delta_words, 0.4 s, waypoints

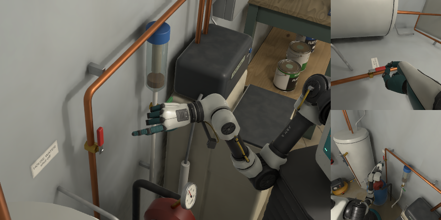R -15 978 980, -88 44 16, -41 -57 -71, 0, tips 33 78 94, 29 111 121, 6 41 64, -10 38 59, -22 37 55. Camera 2138, 3 68 73, 100 -5 0

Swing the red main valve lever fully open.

R right 33 up 2 near 9 tipnear 1 ccw 5 tipright 2t500500500i500499501m500500500r500500500l501500500
